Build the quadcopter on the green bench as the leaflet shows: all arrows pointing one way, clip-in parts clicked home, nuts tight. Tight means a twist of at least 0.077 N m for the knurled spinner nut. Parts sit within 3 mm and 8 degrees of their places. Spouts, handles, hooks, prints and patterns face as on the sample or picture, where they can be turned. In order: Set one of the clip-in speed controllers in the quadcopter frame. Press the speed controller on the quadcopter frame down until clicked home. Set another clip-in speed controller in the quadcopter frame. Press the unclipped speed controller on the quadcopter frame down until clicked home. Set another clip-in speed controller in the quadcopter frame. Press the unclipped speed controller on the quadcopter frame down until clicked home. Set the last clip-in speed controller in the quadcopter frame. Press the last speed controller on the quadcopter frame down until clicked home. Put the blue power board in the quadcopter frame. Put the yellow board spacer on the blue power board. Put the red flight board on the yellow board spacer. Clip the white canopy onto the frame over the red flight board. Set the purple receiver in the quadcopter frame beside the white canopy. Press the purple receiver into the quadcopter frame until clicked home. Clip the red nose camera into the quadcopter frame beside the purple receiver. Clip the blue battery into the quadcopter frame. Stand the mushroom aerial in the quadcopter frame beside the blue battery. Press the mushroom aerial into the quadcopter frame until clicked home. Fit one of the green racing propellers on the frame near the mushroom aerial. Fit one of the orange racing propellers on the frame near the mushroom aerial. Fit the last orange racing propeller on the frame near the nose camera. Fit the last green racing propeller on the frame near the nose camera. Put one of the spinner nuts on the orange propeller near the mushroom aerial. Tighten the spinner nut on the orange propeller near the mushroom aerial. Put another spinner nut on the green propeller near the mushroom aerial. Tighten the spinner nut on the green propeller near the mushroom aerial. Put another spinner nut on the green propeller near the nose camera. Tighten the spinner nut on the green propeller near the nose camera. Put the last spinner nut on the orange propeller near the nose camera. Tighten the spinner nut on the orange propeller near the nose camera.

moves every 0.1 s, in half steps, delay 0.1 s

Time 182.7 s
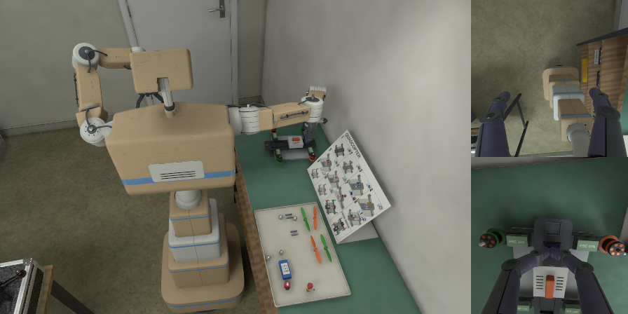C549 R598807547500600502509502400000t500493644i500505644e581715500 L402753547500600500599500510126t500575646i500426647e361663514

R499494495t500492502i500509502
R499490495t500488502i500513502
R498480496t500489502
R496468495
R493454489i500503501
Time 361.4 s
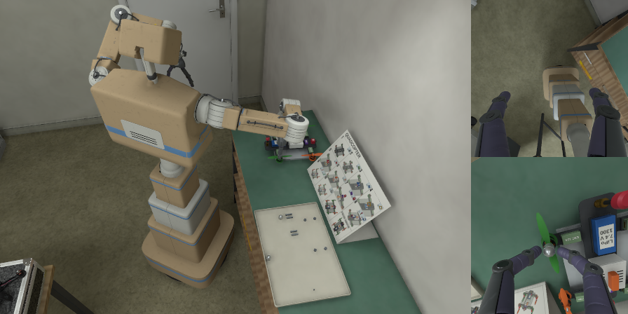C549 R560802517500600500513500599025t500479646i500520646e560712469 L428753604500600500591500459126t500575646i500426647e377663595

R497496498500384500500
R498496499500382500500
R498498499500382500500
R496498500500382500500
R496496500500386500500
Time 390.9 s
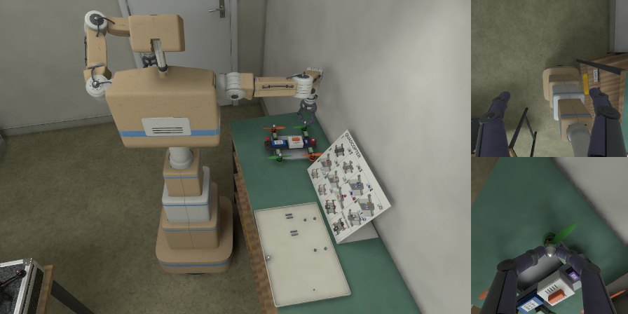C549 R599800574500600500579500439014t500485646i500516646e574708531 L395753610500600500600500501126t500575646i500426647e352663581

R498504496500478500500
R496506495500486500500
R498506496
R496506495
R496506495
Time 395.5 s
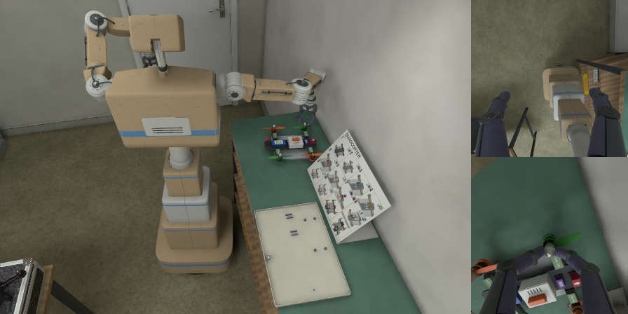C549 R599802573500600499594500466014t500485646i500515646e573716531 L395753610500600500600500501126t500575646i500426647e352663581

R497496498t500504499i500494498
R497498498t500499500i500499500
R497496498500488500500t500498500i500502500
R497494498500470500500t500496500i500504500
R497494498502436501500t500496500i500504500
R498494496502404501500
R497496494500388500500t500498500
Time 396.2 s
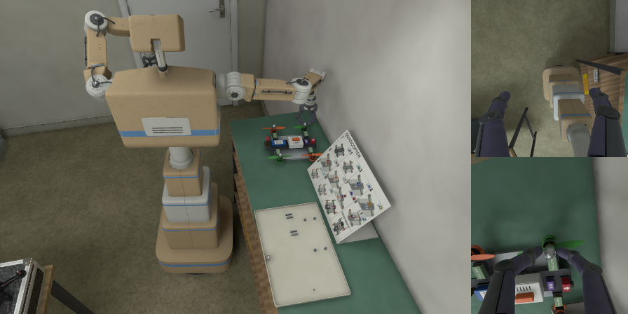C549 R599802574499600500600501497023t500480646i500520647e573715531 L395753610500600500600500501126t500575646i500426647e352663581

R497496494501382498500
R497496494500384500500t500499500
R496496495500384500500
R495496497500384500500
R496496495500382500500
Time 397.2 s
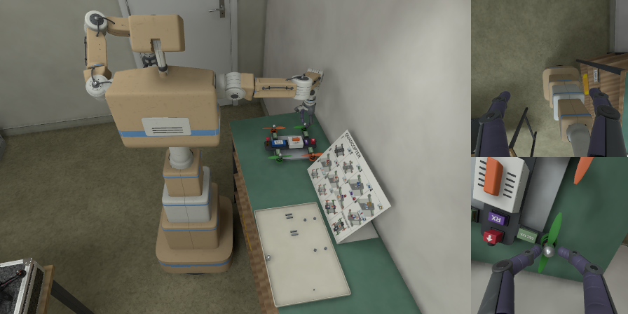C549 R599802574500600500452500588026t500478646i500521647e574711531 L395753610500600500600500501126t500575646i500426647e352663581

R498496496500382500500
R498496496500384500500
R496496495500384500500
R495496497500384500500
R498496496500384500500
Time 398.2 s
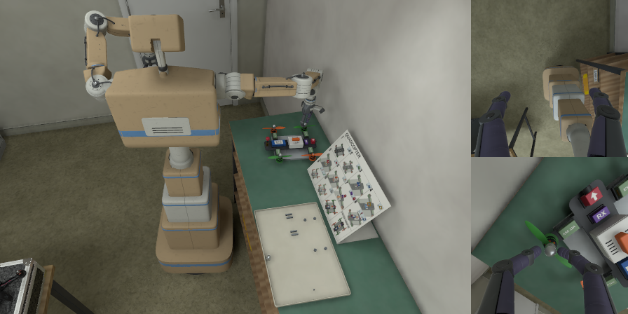C549 R599802574500600500449499414026t500478646i500521647e574709532 L395753610500600500600500501126t500575646i500426647e352663581

R496496495500384500500
R496498495500382500500
R498498496502384501500t500505500i500495500
R498498496500384500500
R498496496500394500500t500506500i500495500
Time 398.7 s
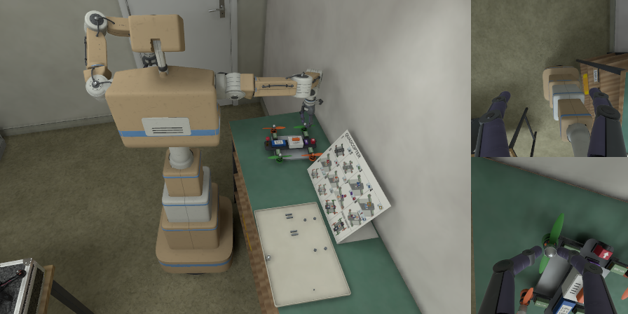C549 R599802573500600500549500413021t500481646i500519647e574709532 L395753610500600500600500501126t500575646i500426647e352663581

R497496498500430500500t500505500i500495500
Rt500503499i500494498
Rt500508496i500487494
Rt500512494i500480491
R497496498502508501500t500513494
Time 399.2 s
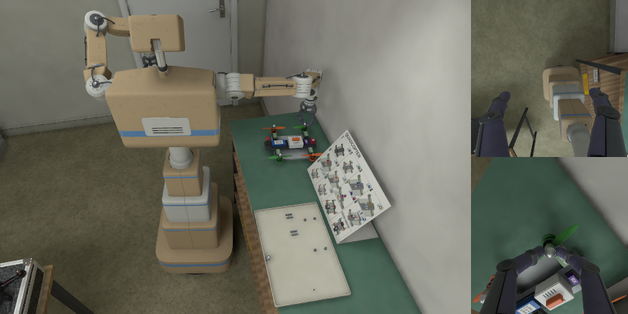C549 R599802573500600499580500440015t500484646i500516646e574709532 L395753610500600500600500501126t500575646i500426647e352663581

R497496498501546498500t500508497i500487495
R497496498501590498500t500504498i500492497
R497494498501612498500t500505498i500491496
R497496498500618500500t500506498i500488496
R497496498500616500500t500508497i500486494
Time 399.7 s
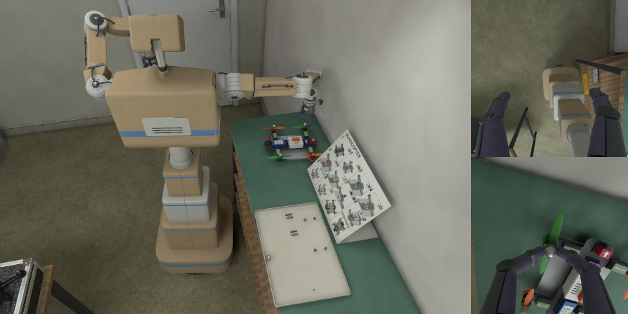C549 R599802573500600500529500404015t500485645i500517646e574709532 L395753610500600500600500501126t500575646i500426647e352663581

R497496498500618500500t500509497i500484494
R495496497501618498500t500510496i500482493
R495496497501616498500t500511496i500480492
R497494498501618498500
R497494498502618501500
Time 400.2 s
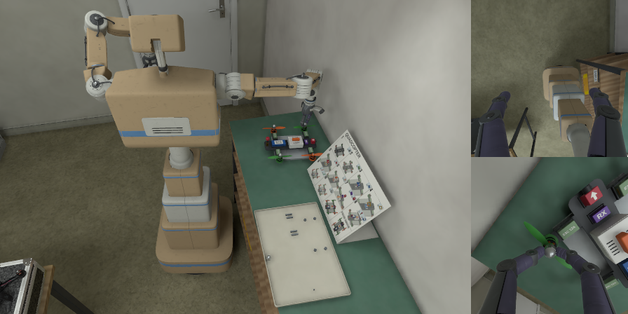C549 R599803573500600500430500428014t500485646i500516646e574710532 L395753610500600500600500501126t500575646i500426647e352663581

R497496498502616501500t500511495
R496496500500618500500
R496494500500616500500
R496494500501616498500
R496494500501620498500
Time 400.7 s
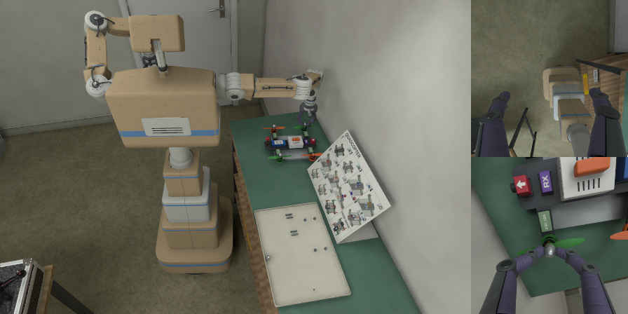C549 R599803573500600500403500525014t500485646i500515646e574711532 L395753610500600500600500501126t500575646i500426647e352663581

R497494498501618498500
R498496499500618500500
R498494499502616501500
R497494498503616499500
R497494498501618498500i500484493
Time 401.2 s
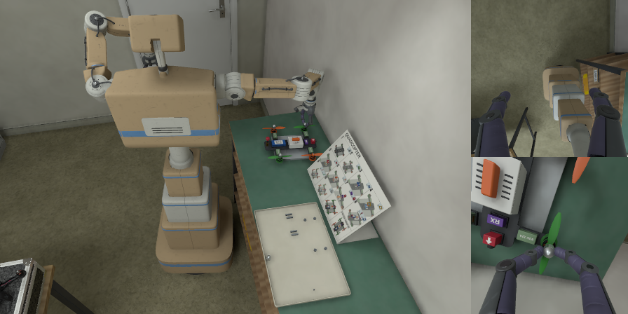C549 R599803573499600500474500597014t500484646i500514646e574712532 L395753610500600500600500501126t500575646i500426647e352663581

R497494498500620500500
R497494498500618500500
R497494498501616498500e501502503
R497494498501616498500
R497494498501616498500
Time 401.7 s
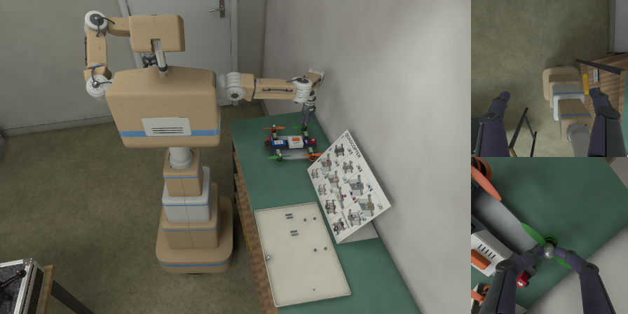C549 R599803574500600500572500569014t500484646i500514646e574713532 L395753610500600500600500501126t500575646i500426647e352663581

R498494496500616500500e496506502
R497494498500616500500
R497494498501610498500t500510496i500488495
R495494497501576498500t500503499i500496499
R495494497503534499500t500498500i500501500
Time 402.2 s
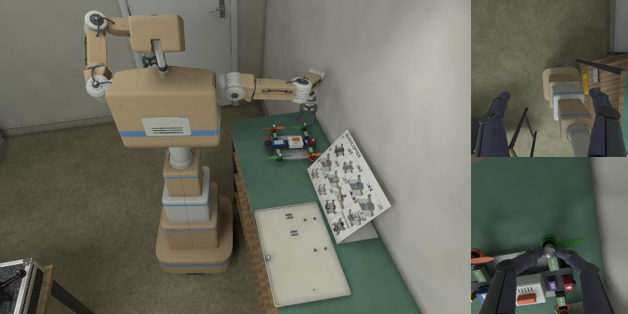C549 R599803573500600499597500477014t500484646i500515646e573714532 L395753610500600500600500501126t500575646i500426647e352663581

R497492498502500501500t500496500i500502500
R498492496500476500500t500495500i500503499
R496494495500436500500
R495496492500402500500
R496496495500384500500i500502500
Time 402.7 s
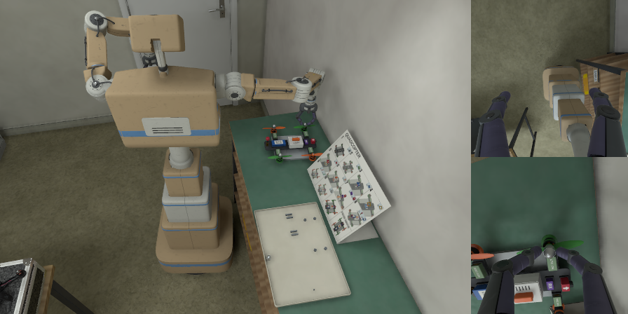C549 R599802574500600500600500500023t500479646i500519646e574714531 L395753610500600500600500501126t500575646i500426647e352663581

R498496496500384500500
R498494496500382500500
R496496495500380500500t500499500
R496496495500380500500
R496496495500384500500
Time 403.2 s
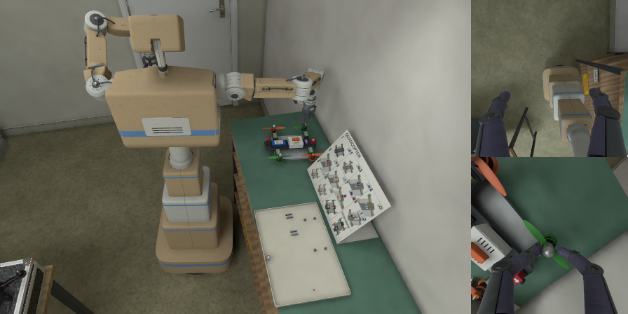C549 R599802574500600500548500588026t500478646i500520646e574712532 L395753610500600500600500501126t500575646i500426647e352663581

R496496495500382500500i500501500
R496496495502382501500
R498496496500384500500
R498496496500384500500
R496496495500380500500
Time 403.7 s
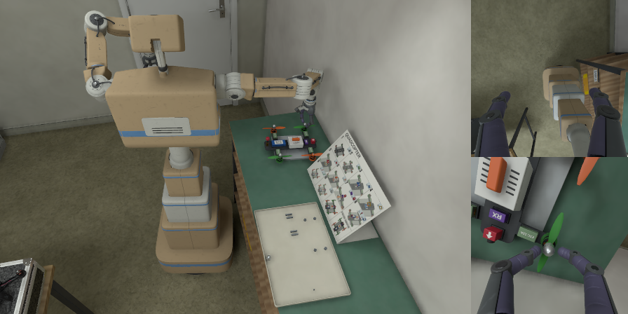C549 R599802574500600500447500585027t500478646i500521646e574710532 L395753610500600500600500501126t500575646i500426647e352663581

R496496495500382500500
R498496496500380500500
R497496498500382500500
R496496495500382500500
R498496496500380500500
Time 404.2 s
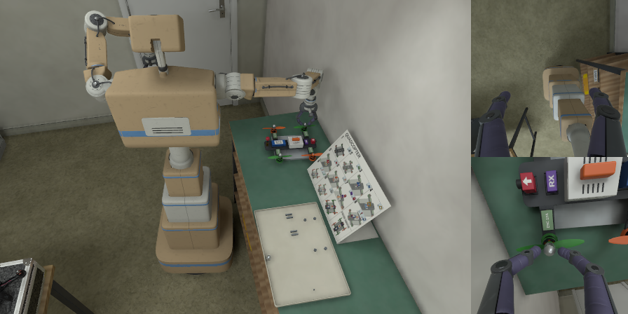C549 R599802574500600500400500494027t500478646i500521646e574710532 L395753610500600500600500501126t500575646i500426647e352663581

R498496496500382500500
R495498497500384500500
R497496498502382501500
R498496496502380501500
R498498496500382500500
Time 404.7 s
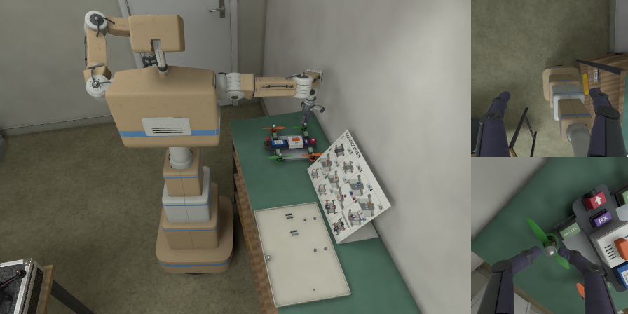C549 R599802574499600500457500410027t500478646i500521646e574709532 L395753610500600500600500501126t500575646i500426647e352663581

R496498495501382498500
R498498496500382500500
R498496496500384500500t500504500i500496500
R497498498500382500500
R498498496500388500500t500504500
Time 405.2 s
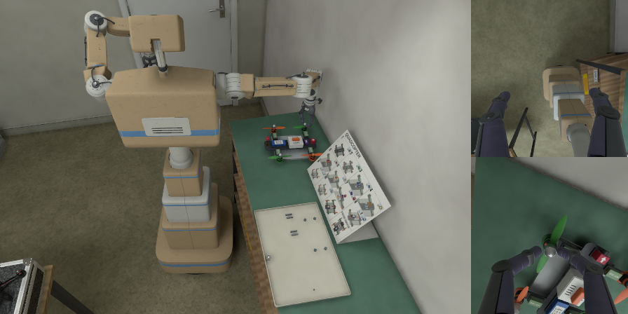C549 R599802574500600500558500418023t500480646i500520646e574709532 L395753610500600500600500501126t500575646i500426647e352663581

R498498496500428500500t500504500i500496500
R497496498t500504500i500496500
Rt500504500i500496500
Rt500502499i500496499
R498496496502508501500t500506497i500489496
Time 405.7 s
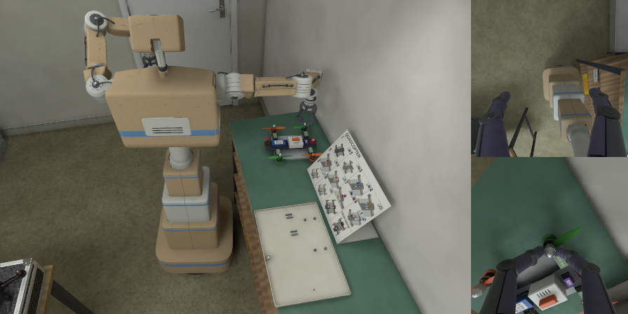C549 R599802574500600499586500450016t500484646i500517647e574709532 L395753610500600500600500501126t500575646i500426647e352663581

R498496496500548500500t500511495i500482492
R498496496501592498500t500512495i500482492
R497496498501614498500t500513495i500482492
R495496497500620500500
R495496497500622500500
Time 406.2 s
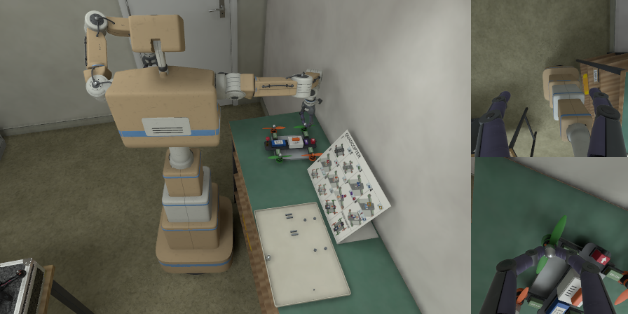C549 R599803573500600500538500407013t500485645i500515646e574709532 L395753610500600500600500501126t500575646i500426647e352663581

R495496497500620500500
R495494497501620498500
R495494497501622498500
R497496498500620500500
R496496500502620501500
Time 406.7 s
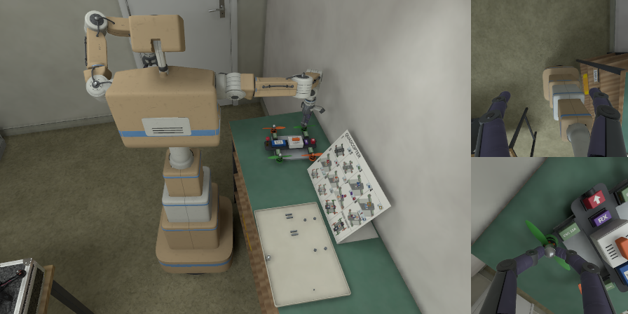C549 R600803573500600500436500423013t500485645i500515646e574709532 L395753610500600500600500501126t500575646i500426647e352663581

R494494499500622500500
R496494500500620500500
R496496500501622498500
R496494500501620498500
R496494500503620499500
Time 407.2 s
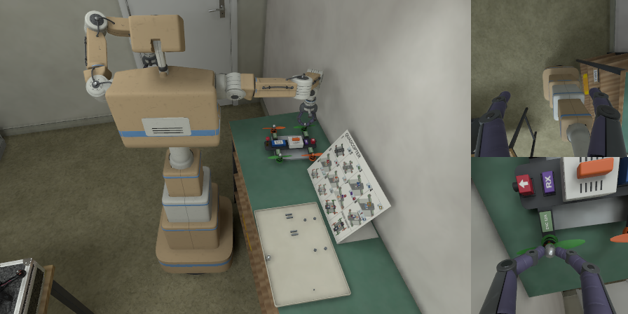C549 R599803573500600499402500522013t500485646i500515646e574710532 L395753610500600500600500501126t500575646i500426647e352663581

R497494501503620499500
R497494501500622500500
R497494501500620500500
R497494501503620499500
R498494499503620499500
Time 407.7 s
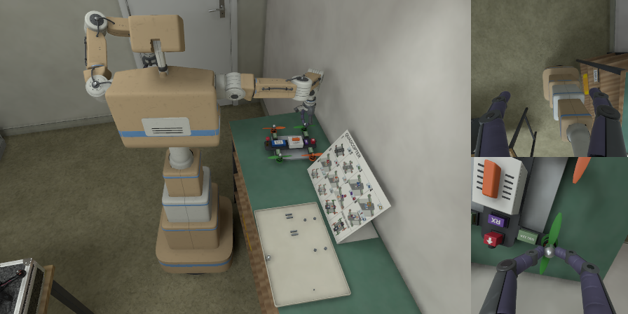C549 R599803573500600499475501597013t500485646i500515646e574712532 L395753610500600500600500501126t500575646i500426647e352663581

R498494499501618498500
R498494499501622498500e500504504
R498494499501620498500
R498494499501620498500
R498494499501620498500
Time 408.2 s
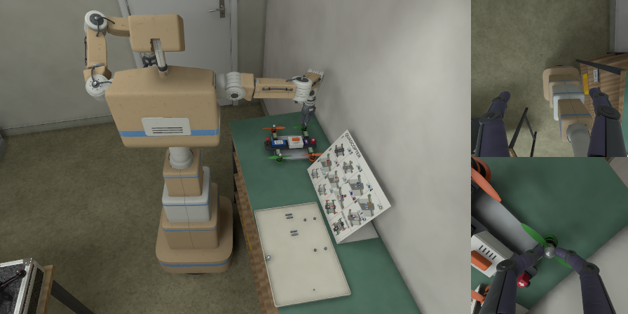C549 R599803573500600499574500568013t500485646i500515646e574712532 L395753610500600500600500501126t500575646i500426647e352663581

R498494499503620499500
R498494496503622499500
R497494498501614498500t500510496i500487495
R497494498500576500500t500503499i500495499
R497494498500534500500t500499500i500501500e494524506
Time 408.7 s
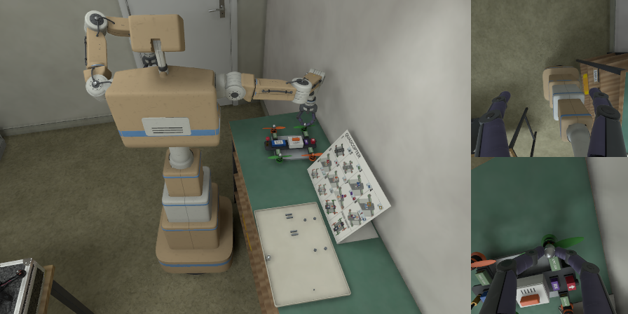C549 R599803574500600500596500471014t500485646i500515646e573715531 L395753610500600500600500501126t500575646i500426647e352663581

R498494496500500500500t500497500i500503499
R496492495500474500500t500495500i500504499
R496492495501436498500
R496496495500402500500e502480501
R497496494500386500500t500499500
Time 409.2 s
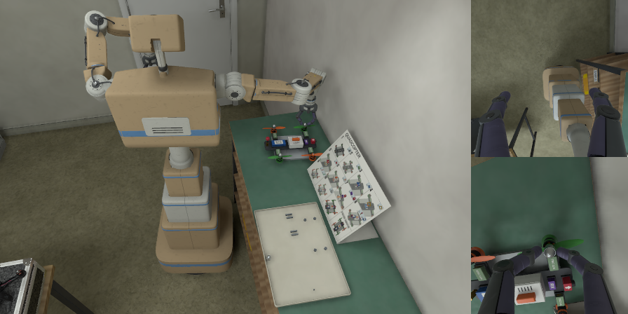C549 R599802574500600500600500495024t500479646i500520646e573716531 L395753610500600500600500501126t500575646i500426647e352663581

R496494495500382500500t500499500i500501501
R496496495500380500500i500501501
R498496496500382500500
R498496496500380500500
R496496495500382500500
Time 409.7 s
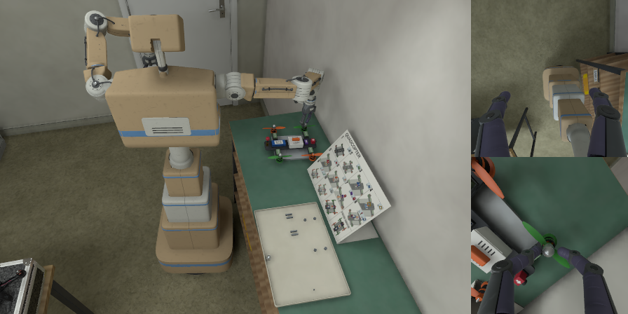C549 R599802574500600500553500585026t500478646i500521647e574712531 L395753610500600500600500501126t500575646i500426647e352663581

R496496495500378500500
R496496495500382500500
R498496496500380500500
R498496496500378500500
R496496495500382500500
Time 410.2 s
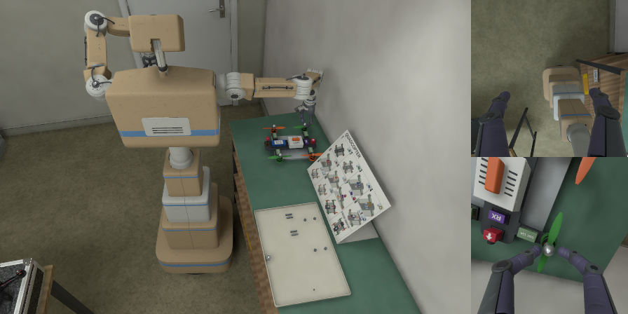C549 R599802574500600500449500586026t500478646i500521647e574710531 L395753610500600500600500501126t500575646i500426647e352663581

R496496495500382500500
R496496495500380500500
R498496496500382500500
R498496496500380500500
R498496496500380500500
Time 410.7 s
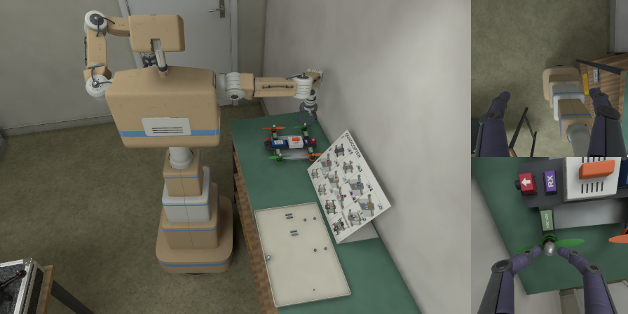C549 R599802574500600500400500496026t500478646i500521647e574709532 L395753610500600500600500501126t500575646i500426647e352663581

R497496498500380500500
R496496495500380500500
R495498497500382500500
R498498496500380500500
R498498496500380500500
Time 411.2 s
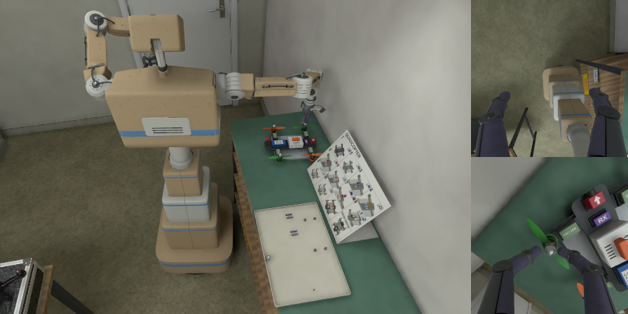C549 R599802574500600500456500410026t500478646i500521647e574709532 L395753610500600500600500501126t500575646i500426647e352663581

R496498495500380500500
R497496498502382501500
R498496496502382501500t500505500i500495500
R498498496500378500500
R498498496501386498500t500505500i500494500
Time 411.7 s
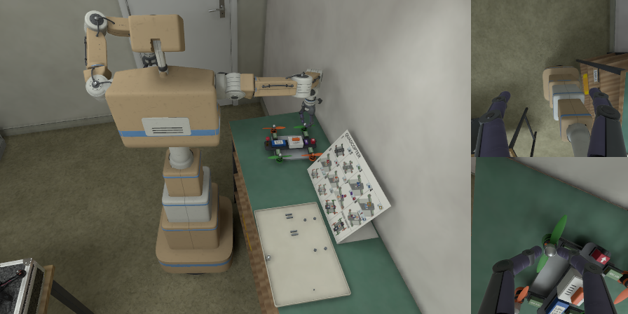C549 R599802573499600500558500419022t500481646i500519647e574709532 L395753610500600500600500501126t500575646i500426647e352663581

R497496498501428498500t500505500i500494500
R498496496500474500500t500501500i500498499
Rt500505497i500491496
R498498496500500500500t500510495i500484493
Rt500514494i500480491
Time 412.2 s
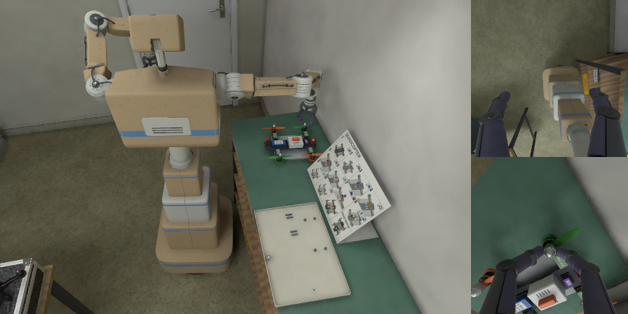C549 R599802574500600500587500450016t500484646i500516647e574709532 L395753610500600500600500501126t500575646i500426647e352663581

R496494495500508500500t500513495i500481492
R496494495500548500500
R498496496500592500500
R496496495501616498500
R495494497501622498500
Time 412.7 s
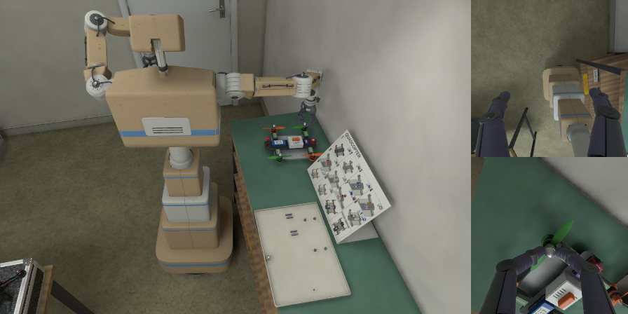C549 R600803573500600500557500418014t500485645i500515646e574709532 L395753610500600500600500501126t500575646i500426647e352663581

R495494497500620500500
R495496497500622500500
R495496497500622500500
R495494497500620500500
R495494497501622498500
